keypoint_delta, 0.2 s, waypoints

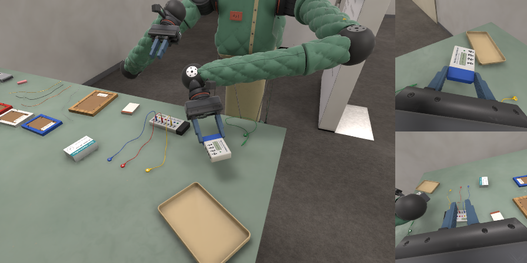R -160 304 833, -31 49 -82, -94 0 35, 20. L 26 463 554, 23 58 -78, -96 0 -29, 59. Camera 1352, -2 62 78, 100 3 0

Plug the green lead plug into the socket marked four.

R536519480495501502495501504 L528481494483499507459499479
